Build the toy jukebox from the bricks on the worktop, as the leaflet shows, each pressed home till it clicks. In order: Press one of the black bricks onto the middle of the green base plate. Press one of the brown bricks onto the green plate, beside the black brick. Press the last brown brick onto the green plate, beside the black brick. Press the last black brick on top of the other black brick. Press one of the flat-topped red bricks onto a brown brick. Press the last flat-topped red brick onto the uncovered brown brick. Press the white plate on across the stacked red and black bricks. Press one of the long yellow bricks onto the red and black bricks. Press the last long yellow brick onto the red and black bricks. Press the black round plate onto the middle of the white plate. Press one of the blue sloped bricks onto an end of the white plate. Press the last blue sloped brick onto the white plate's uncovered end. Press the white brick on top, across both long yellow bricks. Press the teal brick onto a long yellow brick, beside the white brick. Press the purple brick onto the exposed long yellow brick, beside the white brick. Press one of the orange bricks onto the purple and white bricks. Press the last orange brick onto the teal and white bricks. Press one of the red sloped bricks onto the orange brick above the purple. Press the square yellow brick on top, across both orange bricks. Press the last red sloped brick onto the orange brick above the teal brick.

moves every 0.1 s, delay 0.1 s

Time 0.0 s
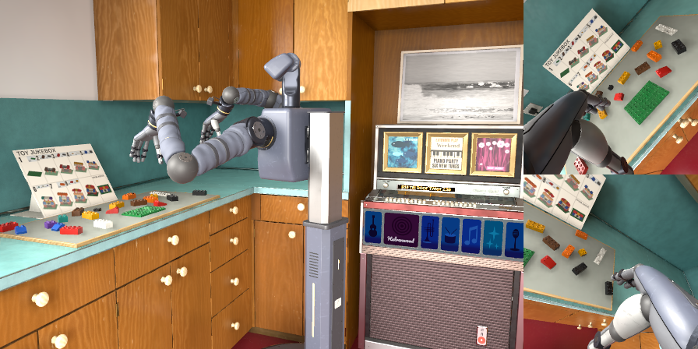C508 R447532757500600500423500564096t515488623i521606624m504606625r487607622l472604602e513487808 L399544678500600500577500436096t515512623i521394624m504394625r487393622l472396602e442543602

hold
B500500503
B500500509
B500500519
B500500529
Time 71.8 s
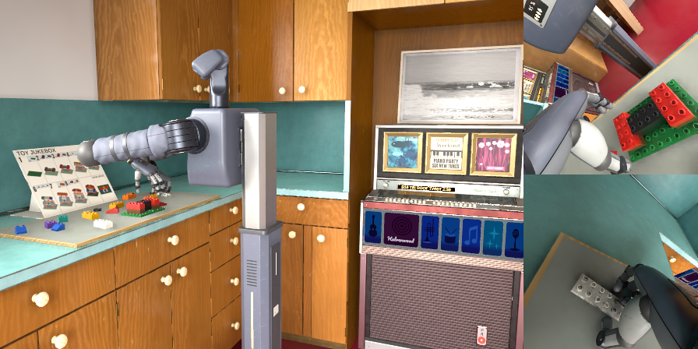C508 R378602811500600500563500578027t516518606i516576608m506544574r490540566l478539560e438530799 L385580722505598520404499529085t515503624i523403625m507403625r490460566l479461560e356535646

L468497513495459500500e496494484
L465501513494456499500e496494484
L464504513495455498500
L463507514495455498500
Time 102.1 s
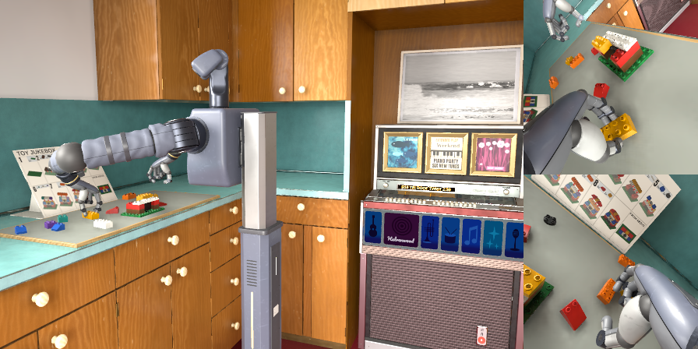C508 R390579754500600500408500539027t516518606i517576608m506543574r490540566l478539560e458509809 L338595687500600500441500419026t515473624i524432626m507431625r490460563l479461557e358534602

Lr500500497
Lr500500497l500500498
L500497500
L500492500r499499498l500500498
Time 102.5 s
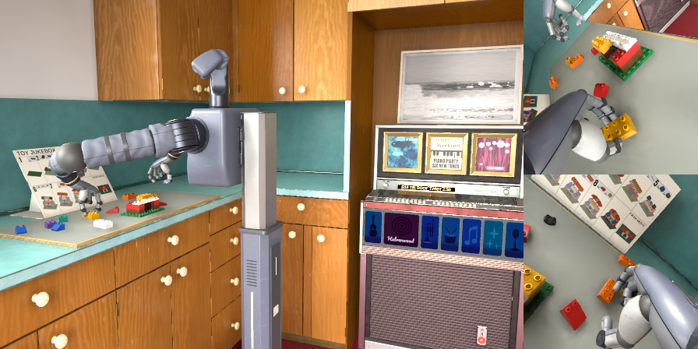C508 R390579754500600500408500539027t516518606i517576608m506543574r490540566l478539560e458509809 L338595687500600500441500419026t515473624i524432625m506431625r491460559l479460554e358534602

L500485500
L500477500
L505473502500505500500t503477492r500499499l500499499e497488503
L514475506500514500500e495488510
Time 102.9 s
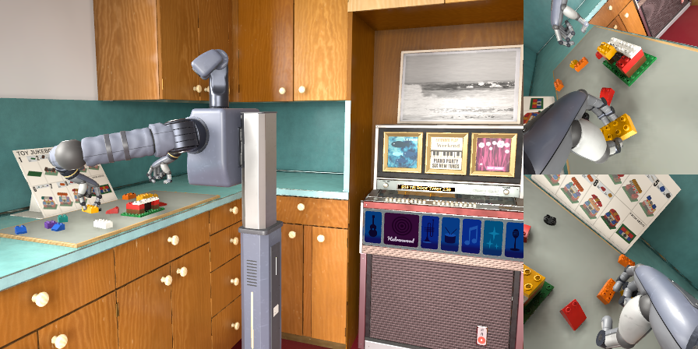C508 R390579754500600500408500539027t516518606i517576608m506543574r490540566l478539560e458509809 L338588687500600500440500420026t515473624i524432625m506431625r490459558l479460552e358532601

L525478512500526500500e493491520
L535481517500537499500i498513496r500499499l500499499e491494532
L541484521500543499500e491496541
L543487521499545500500e492494547
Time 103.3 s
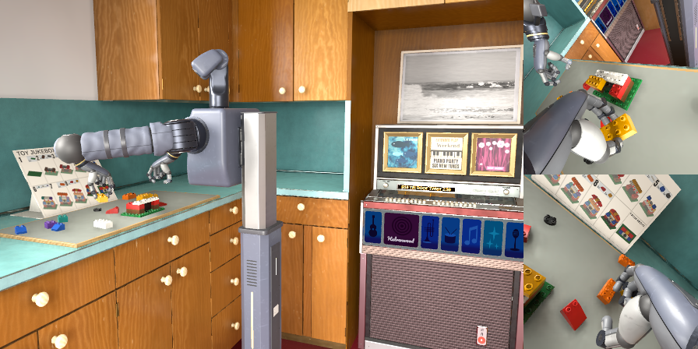C508 R390579754500600500408500539027t516518606i517576608m506543574r490540566l478539560e458509809 L350578692500600500412500452026t515473624i524432625m506431625r490458557l478458551e355528609

L543490520499545500500t503477493r499499499e495496549
L543493520500545499500e498497552
L538498518500540499500
L530503514500531500500
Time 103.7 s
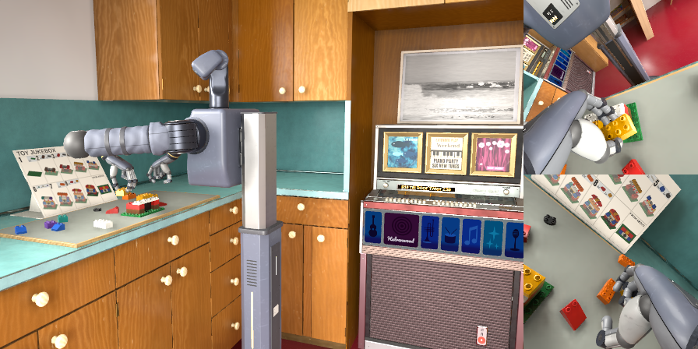C508 R390579754500600500408500539027t516518606i517576608m506543574r490540566l478539560e458509809 L368575701500600500402500517026t515473624i524432625m506432625r490457556l478458551e353526630

L519504508500519500500
L508503503500508500500
hold
hold
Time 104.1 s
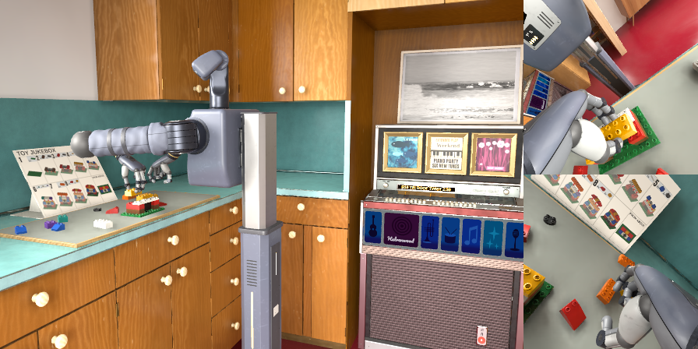C508 R390579754500600500408500539027t516518606i517576608m506543574r490540566l478539560e458509809 L375576704500600500409500540026t515473624i524432625m506432625r489457556l478458551e354527641

hold
hold
L500508500498499500500
L499516500497498500500
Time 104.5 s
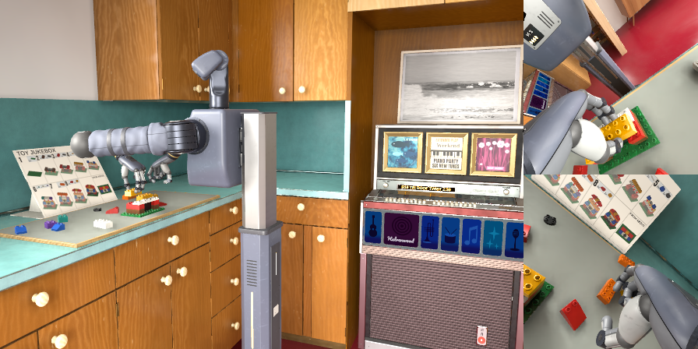C508 R390579754500600500408500539027t516518606i517576608m506543574r490540566l478539560e458509809 L374576704500600500408500540026t515473624i524432625m506432625r489457556l478458551e354527641

L500515501
L500509502
L502505502
L502504501
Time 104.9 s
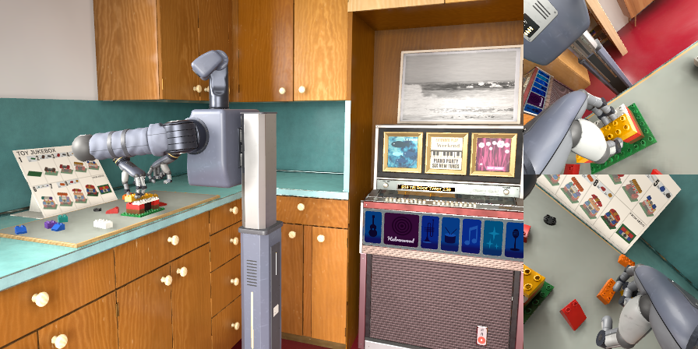C508 R390579754500600500408500539027t516518606i517576608m506543574r490540566l478539560e458509809 L374582705500600497408501538026t515473624i524432625m506432625r489457556l478458551e354530642

L502502500
L502501500
L501501500
L500502500
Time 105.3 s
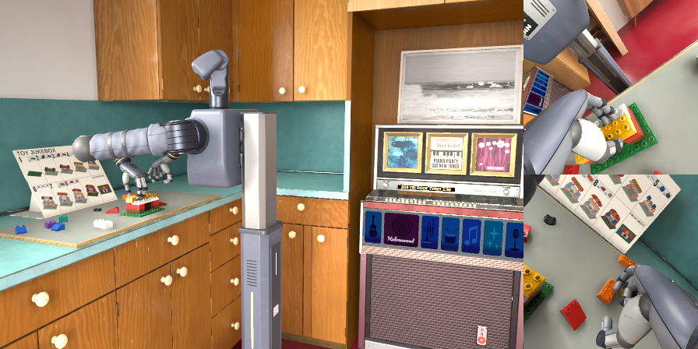C508 R390579754500600500408500539027t516518606i517576608m506543574r490540566l478539560e458509809 L375583705500600497408501539026t515473624i524432625m506432625r489457556l478458551e355531642

hold
hold
L501502500
L501504500
L500506500e500498500
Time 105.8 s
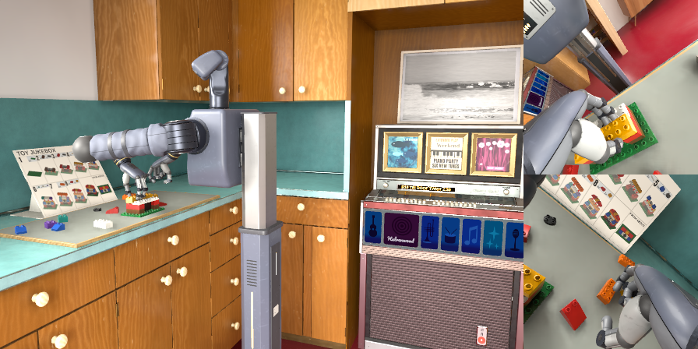C508 R390579754500600500408500539027t516518606i517576608m506543574r490540566l478539560e458509809 L375583705500600497408501538026t515473624i524433625m506432624r489457556l478458551e355531642

L500507500
L500506499
L500504499
hold
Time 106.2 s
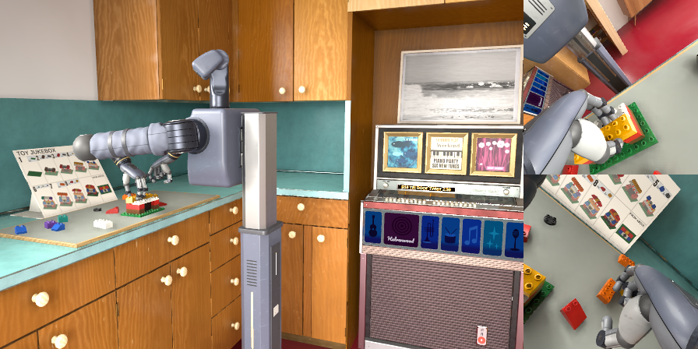C508 R390579754500600500408500539027t516518606i517576608m506543574r490540566l478539560e458509809 L375584705500600497408501539026t515474624i524433625m506432624r489457556l478458551e355530642

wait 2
L500503500t501487497i499506499m500505499
L500502500t500499500i500500501m500501500
L500501500t500501500i500499500m500499500
L500499500t500503500i500497500m500497500
L500490500t500503500i500496500m500496500
L498482500t500506500i500495500m500495500r500501502l500501501
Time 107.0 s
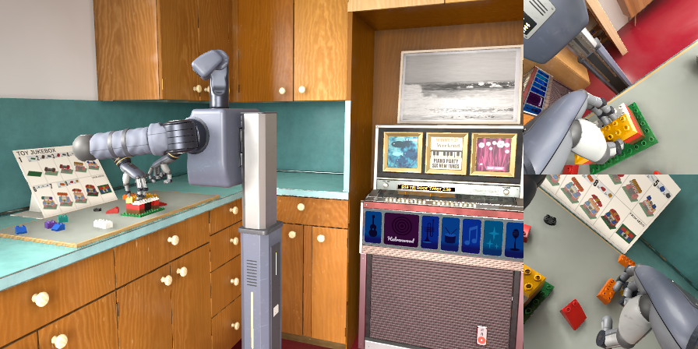C508 R390579754500600500408500539027t516518606i517576608m506543574r490540566l478539560e458509809 L375583705500600497408501539030t515476625i524431625m506430625r489457556l478458551e355530642

L488486501501500500500t500504500m500497500r501503503l501502505
L478497502502500500500r500502506l500501503
L482506502502500500500r500501504l501502506
L493510501r500500503
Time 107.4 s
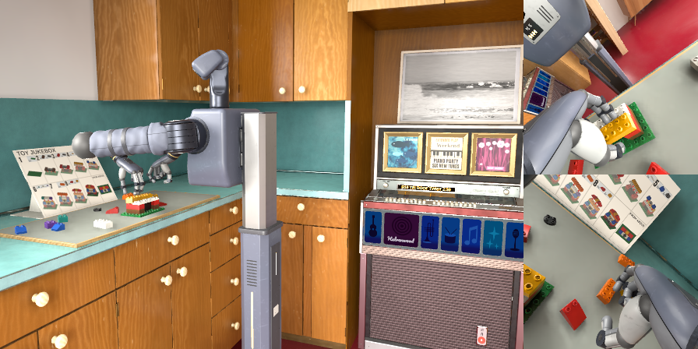C508 R390579754500600500408500539027t516518606i517576608m506543574r490540566l478539560e458509809 L370578706500600499408501538040t515481625i524426625m506426625r490460559l478460554e354528642

L500510500r500500502
L501510500m500499501r500500502l500500502
L500513500r500500502
L499515501m500498502r500500502
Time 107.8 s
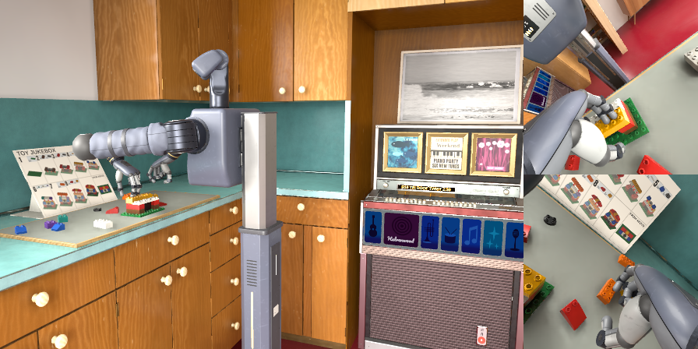C508 R390579754500600500408500539027t516518606i517576608m506543574r490540566l478539560e458509809 L369581706501600499408501539039t515481625i524426625m507427624r490460563l479461558e355530642

Li500498501m500495502r500500502
L500512501r500500502
L500504500i500497501m499494502e499496499
L500496500m499493503e499494496
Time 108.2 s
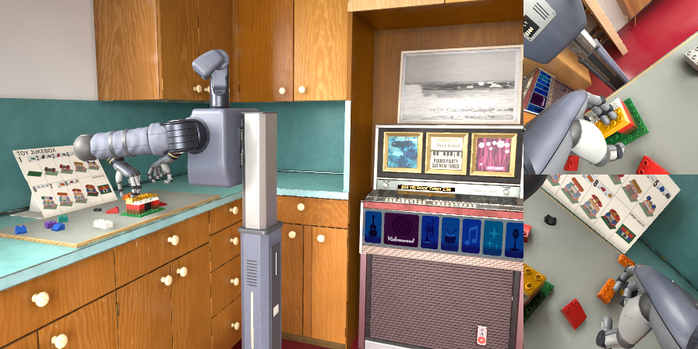C508 R390579754500600500408500539027t516518606i517576608m506543574r490540566l478539560e458509809 L369582706502600499408502539038t515481625i524427624m507429624r490460565l478461559e355530643

L500495500i500497501m499492502e499496497
hold
Li500501500m500497500
L501499500
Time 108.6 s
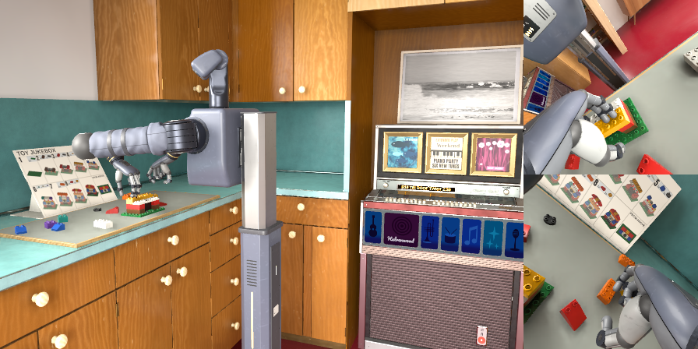C508 R390579754500600500408500539027t516518606i517576608m506543574r490540566l478539560e458509809 L368580706500600499408501539042t515481625i524424626m506424626r490460566l478461559e354529642

R499500499 L500499500m501499500
R493501496500498500500 L500494500
R485502492500497500500 L499489499500499500500m500501500
R477503486500495500500 L490488490501496500500m500503499
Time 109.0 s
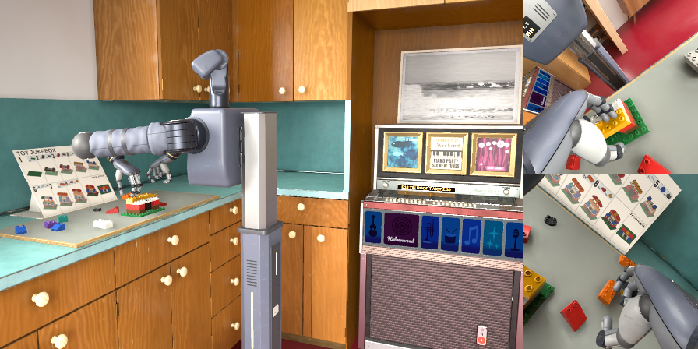C508 R389579753500600500408500538027t516518606i517576608m506543574r490540566l478539560e457509808 L369579706500600499408500539042t515481625i524425626m506422626r490460566l478461559e354528642

R470503482500494500500 L479491478501492500500
R466503480500493500500e468498485 L466495465501486499500e496496459
R465503479500493500500 L457499455502481499500m500501500e498497450
R466503480500493500500 L454503451503480500500e502501446
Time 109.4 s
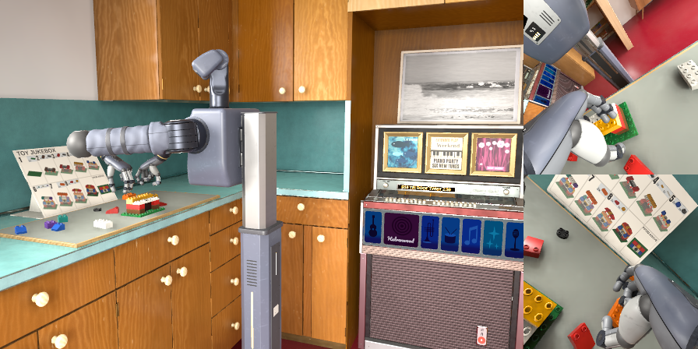C508 R377580746500600500405500530027t516518606i517576608m506543574r490541566l478539560e445509803 L360575697500600501404500527041t515481625i524425626m506425625r490460566l478461559e353526632

R468504480500493501500 L455506451502480500500e505503452
R468504481500493501500 L454508452502480500500e506502460
R467503482500493501500 L454509452502480500500e508502464
R466503481500493500500 L454510452502480501500e507502471
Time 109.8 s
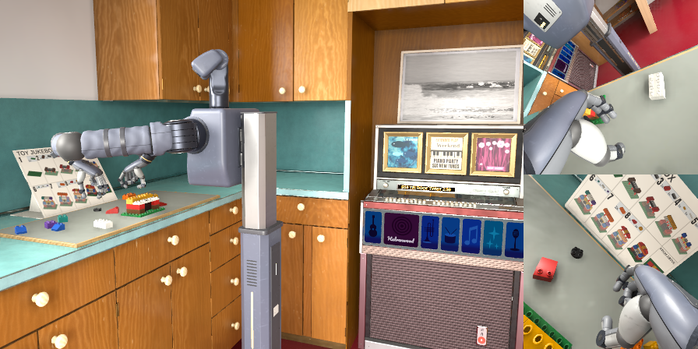C508 R363582738500600500402500520027t516518606i517576608m506543574r490541566l478539560e433510796 L340577676500600505400500497041t515481625i524425626m506425625r490460566l478461559e355527611

R467504480500493500500 L454510451502480501500e507501476
R468504481500493501500 L454509451502480501500
R467503482500493501500 L454508452502480501500
R467504482499493501500 L455508453502480502500
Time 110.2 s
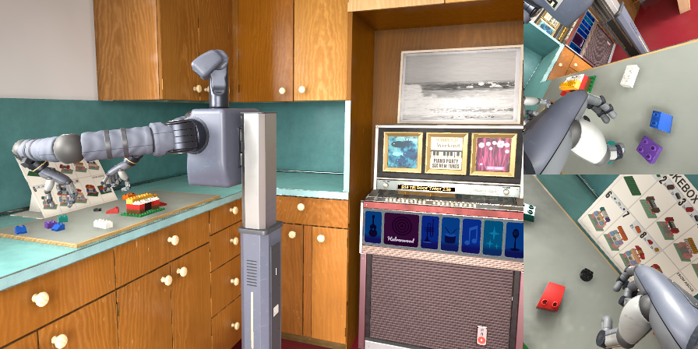C508 R348584729500600501400500510027t516518606i517576608m506543574r490541566l478539560e423511787 L320582655498600508406500467041t515481625i524425626m506425625r490460566l478461559e358528600

R468505482499493501500 L456508454501481502500
R474505485500494501500e484506480 L464508462501485502500
R481505489500496500500e488502483 L474507474501489501500
R491503495e494501491 L486504488500494501500
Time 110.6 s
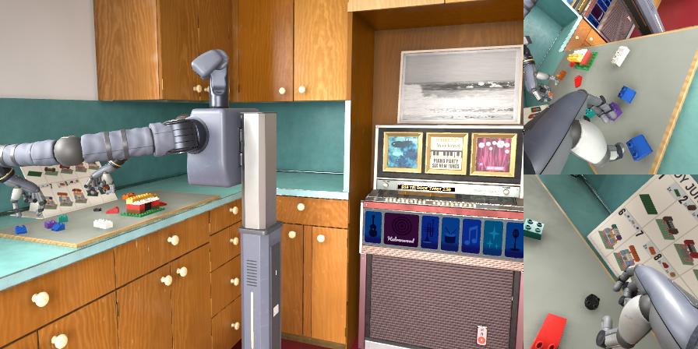C508 R335585721500600500400500499027t516518606i517576608m506543574r490541566l478539560e415515777 L302585636494599510418501443041t515481625i524425626m506425625r490460566l478461559e357529602

hold
R500498501500500501500 L500498502
hold
hold
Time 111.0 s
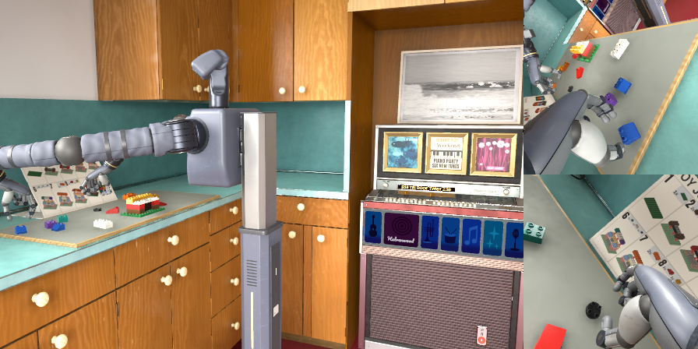C508 R332586720500600500400500498027t516518606i517576608m506543574r490541566l478539560e413515775 L299586632493599510421500438041t515481625i524425626m506425625r490460566l478461559e356530606

Lt500503501i499496501m500504498
Lt500513502i497485502m499517487
Lt500523500i496477500m499530467
Lt500526498i493477498m500525458
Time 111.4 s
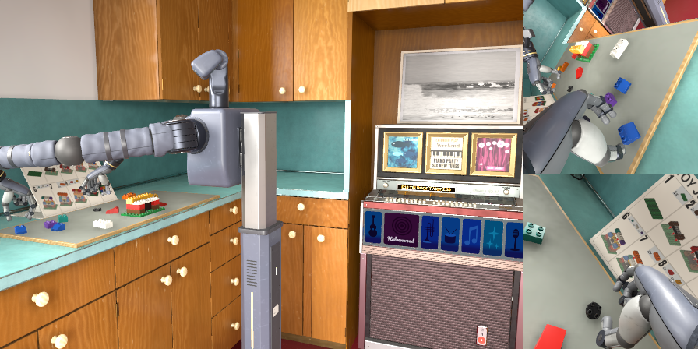C508 R332586720500600500400500498027t516518606i517576608m506543574r490541566l478539560e413515775 L298586632493599509421500438044t515485626i523420627m506431622r490460566l478461559e356530606

Lt500520497i494483497m501513464
Lm501502484
Lm500501494
Lm500500497
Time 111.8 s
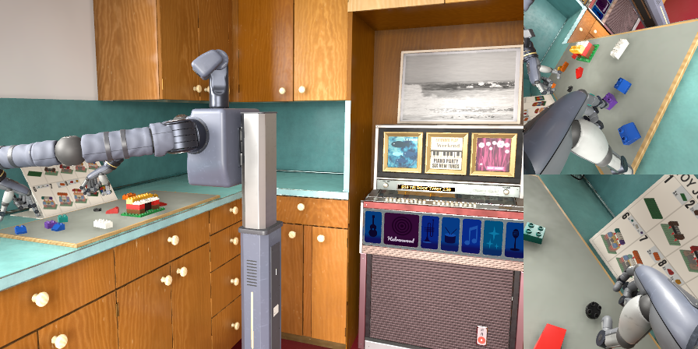C508 R332586720500600500400500498027t516518606i517576608m506543574r490541566l478539560e413515775 L299586632493599509421500438070t515511623i516396624m506456578r490460566l478461559e356530606

R501502500
R501516500
R501530500
R500533500 L500500500
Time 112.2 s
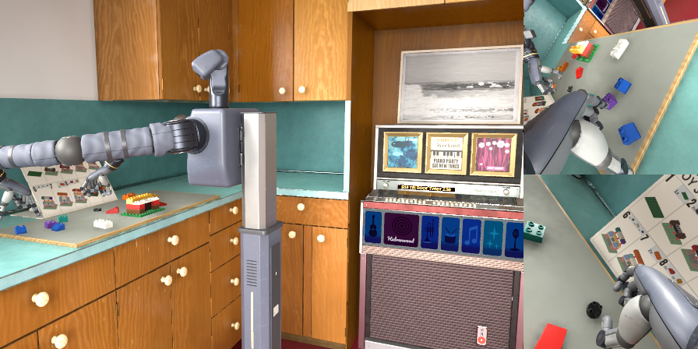C508 R332589720500600500400500498027t516518606i517576608m506543574r490541566l478539560e413517775 L299586632493599509421500438071t515512623i515396624m506456575r490460566l478461559e356530606

R500527500
R500518500
R501511500
R501505500
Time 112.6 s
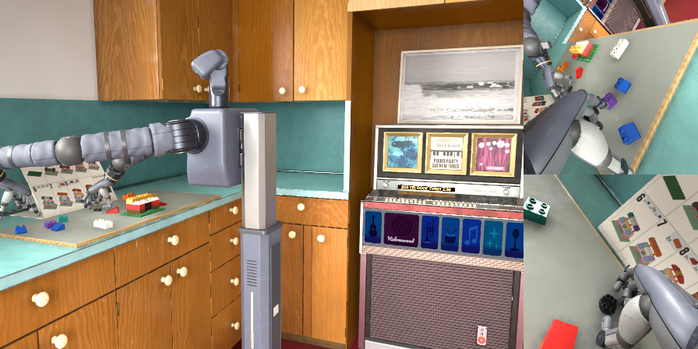C508 R332601720500600500400500498027t516518606i517576608m506543574r490541566l478539560e412524773 L299586632493599509421500438071t515513623i515396624m506456575r490460566l478461559e356530606

hold
hold
Rt501504500i500495500
hold
hold
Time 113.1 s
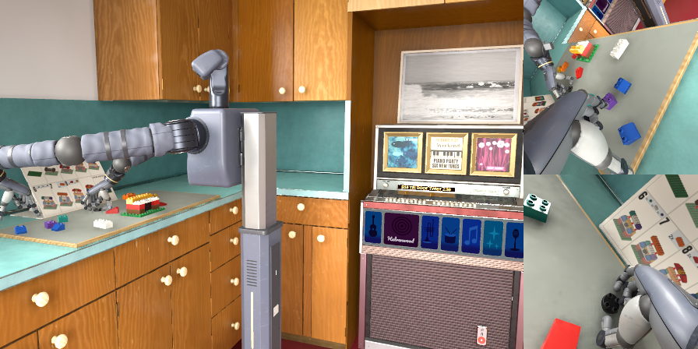C508 R332602720500600500400500498026t516519606i517576607m506543574r490541566l478539560e412525773 L299586632493599509421500438071t515513623i515396624m506456575r490460566l478461559e356530606

Rt500502500i500495500
Rt500502500
Rt499500500i501495500
Rt499496500i500496500
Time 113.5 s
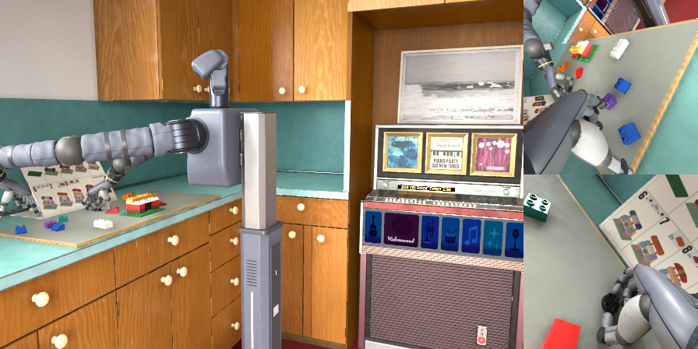C508 R333602720500600500400500498019t517523606i517569607m506543574r490541566l478539560e412525773 L299586632493599509421500438071t515513623i515396624m506456575r490460566l478461559e356530606

Ri501496500
R500500500t500502500i500499500
Rt501509498i501496498m500500498r500500498l501501498
Rt501514497i501492496m500500497r500500497
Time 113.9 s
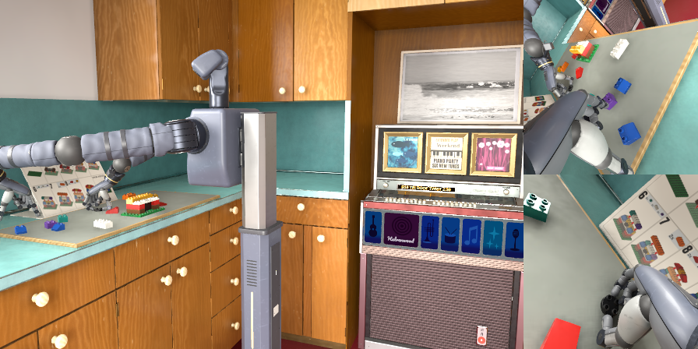C508 R333602720500600500400500498019t516520606i518565607m506543574r490541566l478539560e412525773 L299586632493599509421500438071t515513623i515396624m506456575r490460566l478461559e356530606

Ri502491496m500500497l501500497
Rt502512497i502489496m500500497r500500497l501500497
Rm500500497r500500497
Rm500500497l500500498
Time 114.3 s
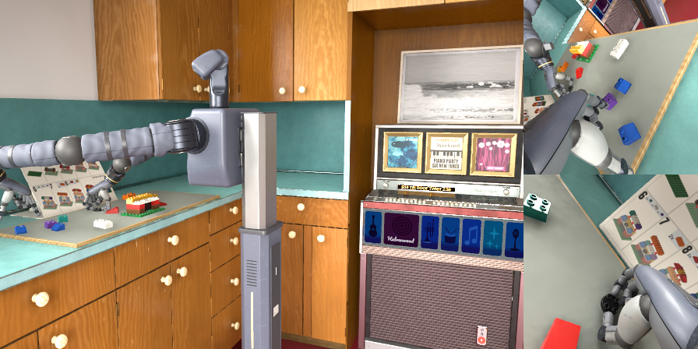C508 R333602720500600500400500498015t516524607i518566607m506544570r490540563l479539556e412525773 L299586632493599509421500438071t515513623i515396624m506456575r490460566l478461559e356530606

Rt501511496i502488495m500500497r500500497l500500498
hold
Rm500500497r500501497l500501498
hold
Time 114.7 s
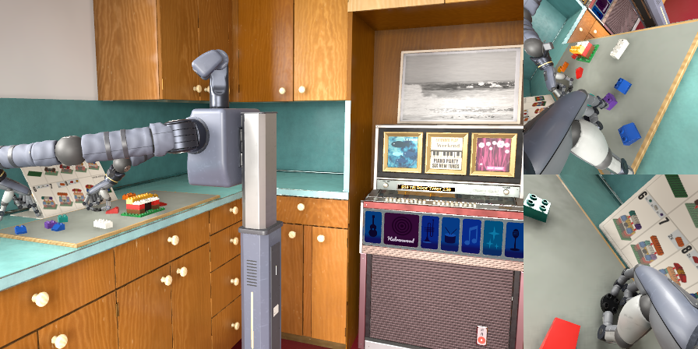C508 R333602720500600500400500498015t517525607i518566608m507544567r490540559l479540554e412525773 L299586632493599509421500438071t515513623i515396624m506456575r490460566l478461559e356530606

hold
R499499500i501488494m500501498r499501498l500501498
R499495500e499493499
R500491500
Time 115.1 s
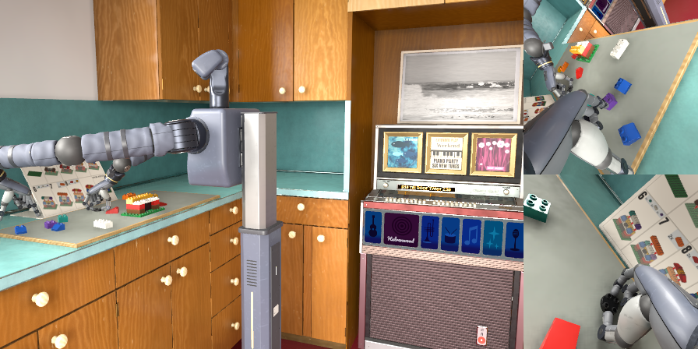C508 R333601720500600500400500498015t517525607i518566608m507544564r490541557l479541552e412525773 L299586632493599509421500438071t515513623i515396624m506456575r490460566l478461559e356530606

R501487499
R501481500
R502475500500499500500
R513474498500492500500
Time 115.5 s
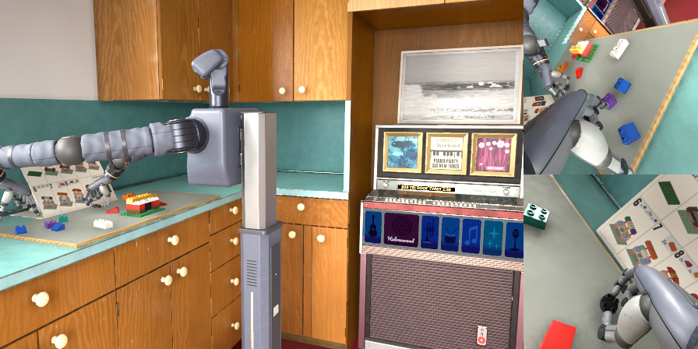C508 R332596720500600500400500498015t517525607i517566608m507545563r490542556l478541551e412521774 L299586632493599509421500438071t515513623i515396624m506456575r490460566l478461559e356529606

R527475494500483500500
R544477491500474500500e522480527
R557480488500466500500e527478529
R562483487500462499500
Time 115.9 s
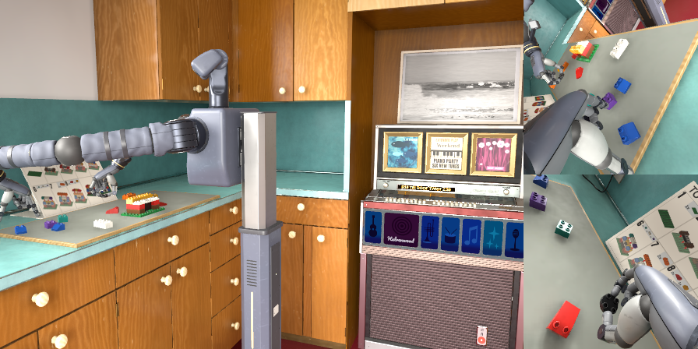C508 R343585718499600500403500475015t517525607i517566608m507545563r490542556l478541551e419513782 L298586632493599509421500438071t515513623i515396624m506456575r490460566l478461559e356529606

R563487486500462499500
R563493486500462499500
R561499486499463499500
R550504489499469499500e513506511
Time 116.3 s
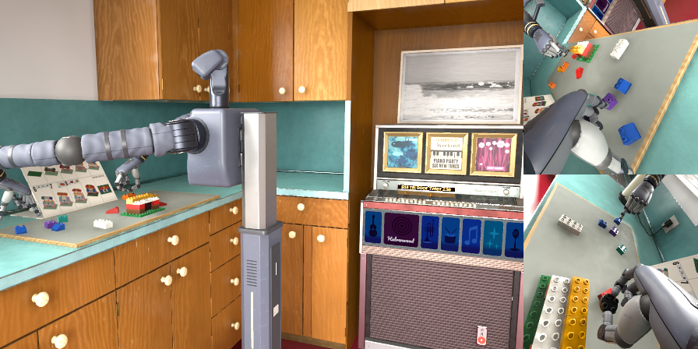C508 R370579712499600501431500428015t517525608i517566608m507545563r490542556l478541551e430508793 L299586632493599509421500438071t515513623i515396624m506456575r490460566l478461559e356530606

R536507492500477499500
R519506495500488499500t499511495r500501500l500501500
hold
hold
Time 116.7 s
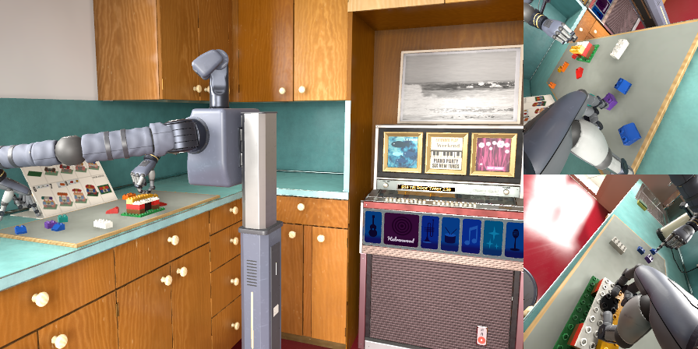C508 R386581709499600500459500409015t517525607i517566608m507545563r490542556l478541551e434511796 L299586632493599509421500438071t515513623i515396624m506456575r490460566l478461559e356530606

hold
hold
hold
hold
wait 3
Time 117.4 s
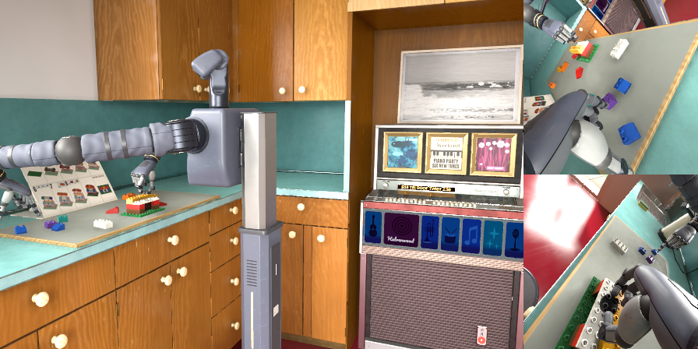C508 R386582709500600500459500409015t516525607i517566608m507545563r490543556l478542551e434511796 L299586632493599509421500438071t515513623i515396624m506456575r490460566l478461559e356530606

R501500500500499500500
hold
R500500500500500500500
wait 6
R500506500503501494500 L500501500t500491502i500504501
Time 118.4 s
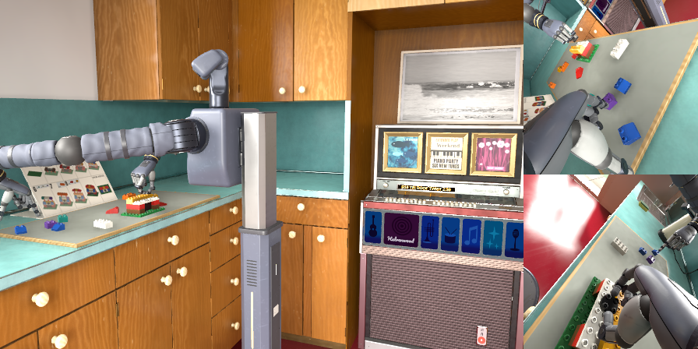C508 R386582708500600500460500408015t516525607i517566608m507545563r490543556l478542551e434511796 L299586632493599509421500438071t515513623i515396624m506456575r490460566l478461559e356530606

R499512500506501488500 Lt500483502i500512501
R498512500505501491500 L500502500t500484501i500512501
R497508500 Lt500489500
R498506501 Lt500491499i500508499
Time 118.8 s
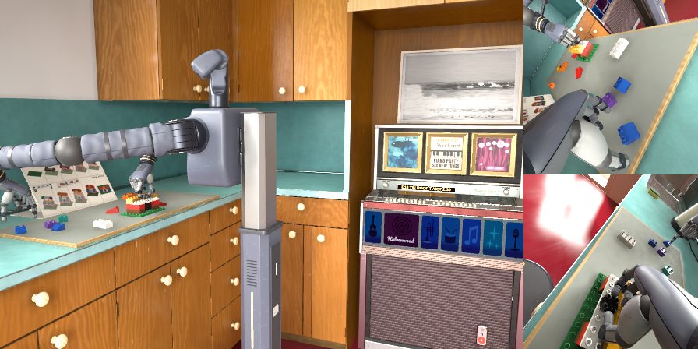C508 R386586709511599506459510409015t516525607i517566608m507545563r490543556l478542551e429512793 L298587632493599509421500438049t515496625i515409626m506456575r490460566l478461559e356530606

R499504502 Lt500495500i500510500
R500503501 Lt500494500
R500503500 Lt500496500
Lt500494500i500504500m500500499
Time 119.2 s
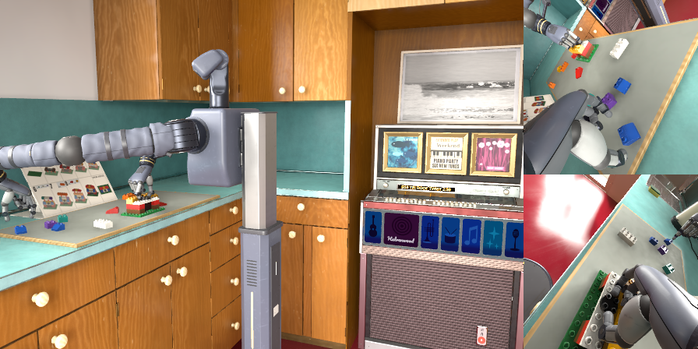C508 R386587709511599506459510409015t516525607i517566607m507545563r490543556l478542551e429513793 L299587633493599509421500438037t515489624i515418626m506456575r490460566l478461559e356530606

R500502500 Lt500499500i499500500
Lt500495500i500507499r500500499
Rt500511494i502489495 Lt500501500i500499500r500499500
hold
Li500496500m500500501r500500501
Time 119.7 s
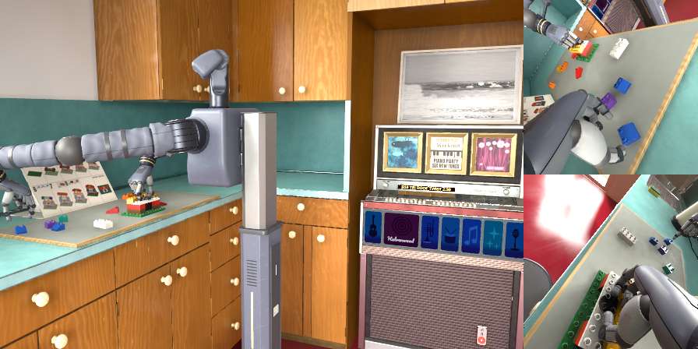C508 R385587709511599506459510409015t516525607i517566607m507545563r490543556l478542551e429513793 L299587633493599509421500438030t515485624i515423625m506456574r490460566l478461559e356530606

L499500500
L499500499
hold
hold
